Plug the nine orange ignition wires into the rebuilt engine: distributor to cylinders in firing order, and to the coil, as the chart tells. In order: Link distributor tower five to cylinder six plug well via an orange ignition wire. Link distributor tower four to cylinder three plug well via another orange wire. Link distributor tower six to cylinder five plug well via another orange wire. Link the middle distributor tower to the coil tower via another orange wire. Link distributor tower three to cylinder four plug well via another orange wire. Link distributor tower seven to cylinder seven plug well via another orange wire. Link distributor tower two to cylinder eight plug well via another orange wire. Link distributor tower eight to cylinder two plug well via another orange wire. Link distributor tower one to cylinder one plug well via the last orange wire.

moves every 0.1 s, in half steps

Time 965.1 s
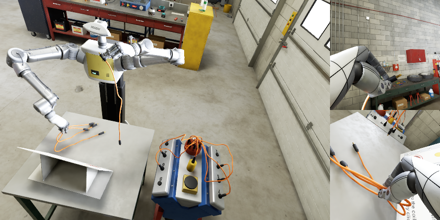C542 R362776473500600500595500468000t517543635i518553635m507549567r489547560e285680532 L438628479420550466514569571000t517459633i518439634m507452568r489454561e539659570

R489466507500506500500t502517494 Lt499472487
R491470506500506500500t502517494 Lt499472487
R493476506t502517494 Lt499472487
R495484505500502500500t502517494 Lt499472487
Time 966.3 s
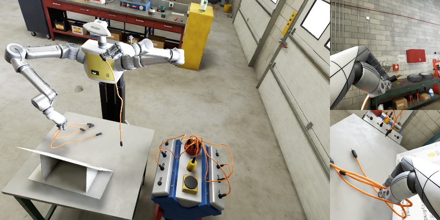C542 R360770474500600500593500464000t517543635i518553635m507549567r489547560e283674535 L438628479420550466514569571000t517459633i518439634m507452568r489454561e539659570

Rt502517494 Lt499472487
Rt502517494 Lt499472487
Rt502517494 Lt499472487
Rt502517494 Lt499472487
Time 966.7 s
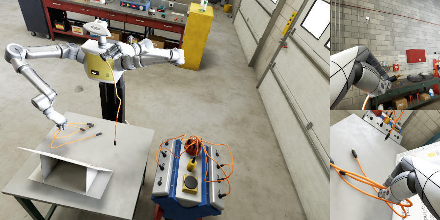C542 R360770474500600500593500464000t517543635i518553635m507549567r489547560e283675535 L438628479420550466514569571000t517459633i518439634m507452568r489454561e539659570

R497500503500502500500t502517494 Lt499472487
R495506503t502517494 Lt499472487
R493512504500502500500t502517494e505504495 Lt499472487
R488524503500506500500t502517494 Lt499472487
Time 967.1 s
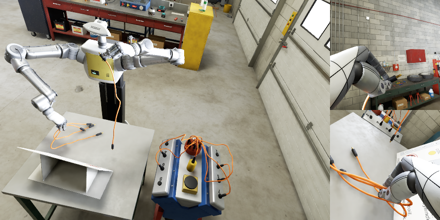C542 R359772474500600500593500463000t517543635i518553635m507549567r489547560e284674535 L438628479420550466514569571000t517459633i518439634m507452568r489454561e539659570

R484532502500508500500t502517494 Lt499472487
R480546501500510500500t502517494 Lt499472487
R478552502499512498500t502517494 Lt499472487
R476556502499512498500t502517494e520510482 Lt499472487
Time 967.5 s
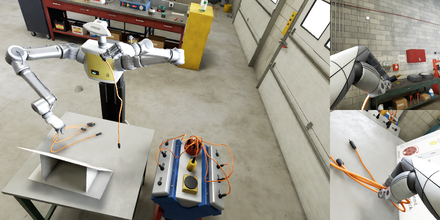C542 R356781474500600501590500457000t517543635i518553635m507549567r489547560e285676534 L438628479420550466514569571000t517459633i518439634m507452568r489454561e539659570

R478554502498512501500t502517494e513518486 Lt499472487
R482548501498512501500t502517494e484552500 Lt499472487
R485548504500512500500t502517494 Lt499472487
R484542502499512498500t502517494 Lt499472487
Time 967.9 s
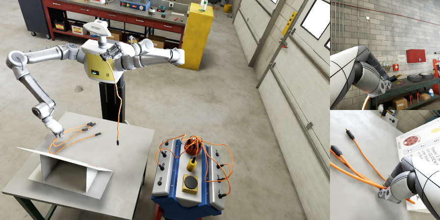C542 R352793473500600501586501448000t517543635i518553635m507549567r489547560e283685533 L438628479420550466514569571000t517459633i518439634m507452568r489454561e539659570

R486538502498512499500t502517494 Lt499472487
R490532501498510499500t502517494 Lt499472487
R492524502498506501500t502517494 Lt499472487
R496514501498504501500t502517494 Lt499472487
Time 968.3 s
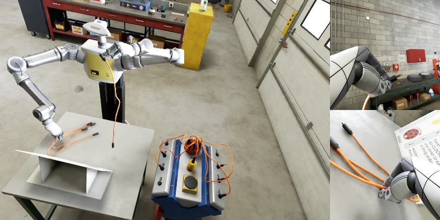C542 R350799473500600500582500443000t517543635i518553635m507549567r489547560e277697536 L438628479420550466514569571000t517459633i518439634m507452568r489454561e539659570

R497508503t502517494 Lt499472487
R499504502499502498500t502517494 Lt499472487
Rt502517494 Lt499472487
Rt502517494 Lt499472487
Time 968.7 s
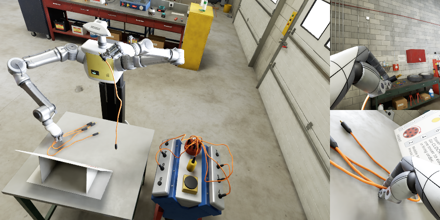C542 R350800473500600500582500442000t517543635i518553635m507549567r489547560e276700537 L438628479420550466514569571000t517459633i518439634m507452568r489454561e539659570

Rt502517494 Lt499472487
Rt502517494 Lt499472487
Rt501515495i502487495m500500501r500499501 Lt499472487
Rt500503497i500501499m500499505r500498504 Lt499472487
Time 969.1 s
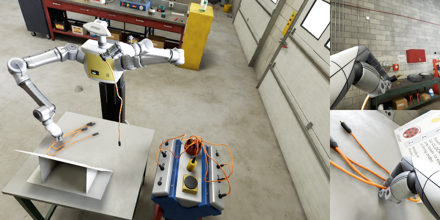C542 R350800473500600500582500442000t517543635i518554635m507549568r489546561e276700537 L438628479420550466514569571000t517459633i518439634m507452568r489454561e539659570

Rt498490499i498513500m500497509r500499506 Lt499472487
Rt498486500i498519501m500499508r500497508 Lt499472487
Rt498487500i498518500m500500507r500498507 Lt499472487
Rt499493500i499511500m500500502r500499505 Lt499472487
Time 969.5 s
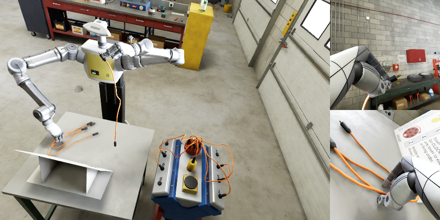C542 R350800473500600500582500442011t515531634i517569636m507547577r489543569e276700537 L438628479420550466514569571000t517459633i518439634m507452568r489454561e539659570

Rm500500502 Lt499472487
Ri500501500m500500502r500500501 Lt499472487
Lt499472487
Lt499472487
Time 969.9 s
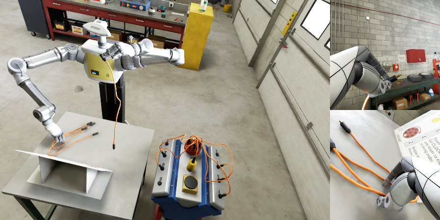C542 R350800473500600500582500442016t515528634i516573636m507547580r489543571e276700537 L438628479420550466514569571000t517459633i518439634m507452568r489454561e539659570

Lt499472487
Lt499472487
Lt499472487
Lt499472487
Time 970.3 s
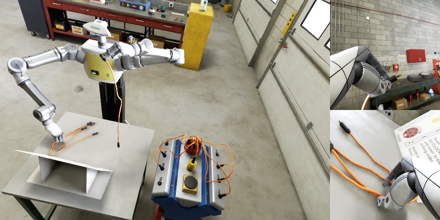C542 R350800473500600500582500442015t515528634i516573636m507547580r489543571e276700537 L438628479420550466514569571000t517459633i518439634m507452568r489454561e539659570

Lt499472487
Lt499472487
Lt499472487
Lt499472487
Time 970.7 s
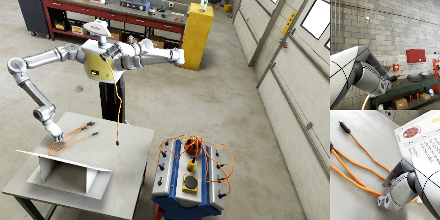C542 R350800473500600500582500442015t515528634i516573636m507547580r489543571e276700537 L438628479420550466514569571000t517459633i518439634m507452568r489454561e539659570

R499494502 Lt499472487
R499488502 Lt499472487
R501478504 Lt499472487
R501470504 Lt499472487
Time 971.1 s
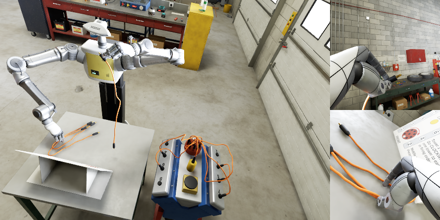C542 R350797473500600500582500442015t515528634i516573636m507547580r489543571e276698537 L438628479420550466514569571000t517459633i518439634m507452568r489454561e539659570

R501460504 Lt499472487
R505450505 Lt499472487
R513440509 Lt499472487
R520434511 Lt499472487
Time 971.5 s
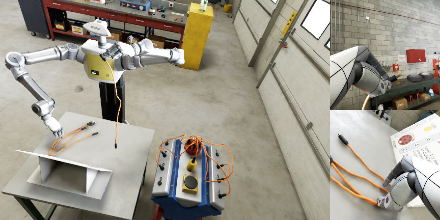C542 R351786474500600500582500442015t515528634i516573636m507547580r489543571e276690538 L438628479420550466514569571000t517459633i518439634m507452568r489454561e539659570

R529434515501498502500 Lt499472487
R537434521e512456497 Lt499472487
R541434524e510458499 Lt499472487
R541438524e508466500 Lt499472487
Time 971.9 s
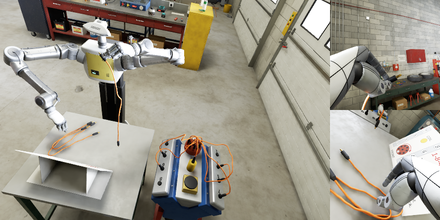C542 R358774477499600500582500443015t515528634i516573636m507547580r489543571e276682539 L438628479420550466514569571000t517459633i518439634m507452568r489454561e539659570

R539448521e510472497 Lt499472487
R532458519e513476495 Lt499472487
R524468514e511480495 Lt499472487
R515478511e509488496 Lt499472487
